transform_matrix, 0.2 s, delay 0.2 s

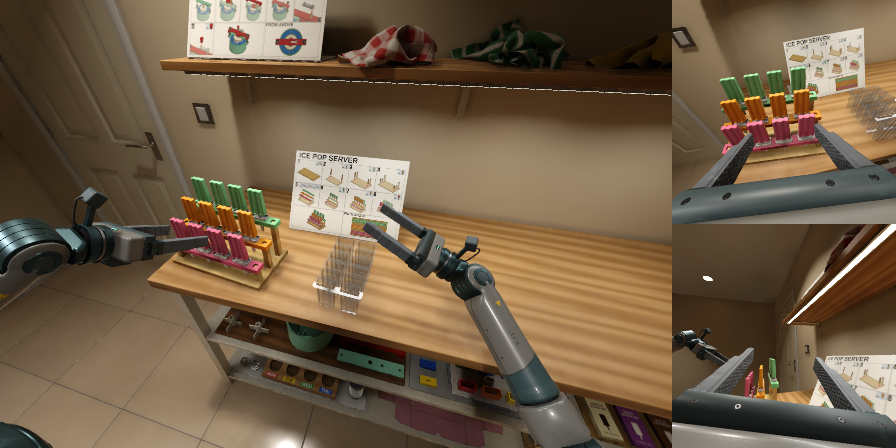R 659 50 1122, 28 90 35, 96 -23 -17, 110. L 510 502 1092, 83 -10 -55, -11 -99 1, 110. Base. Head 14 37. Camera 137 24 1491, 77 20 -60, 25 -97 0
right matrix: 0.068 0.958 0.280 0.659 -0.378 -0.235 0.895 0.050 0.923 -0.167 0.346 1.122; gripper: 0.110
left matrix: 0.548 -0.113 0.829 0.510 -0.056 -0.994 -0.099 0.502 0.834 0.008 -0.551 1.092; gripper: 0.110
base: 0.000 0.000 0.000
head: 0.250 0.645

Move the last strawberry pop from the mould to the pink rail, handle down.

right matrix: 0.067 0.958 0.280 0.660 -0.379 -0.235 0.895 0.050 0.923 -0.166 0.347 1.122
left matrix: 0.546 -0.113 0.830 0.511 -0.055 -0.994 -0.099 0.505 0.836 0.009 -0.549 1.093
head: 0.250 0.647
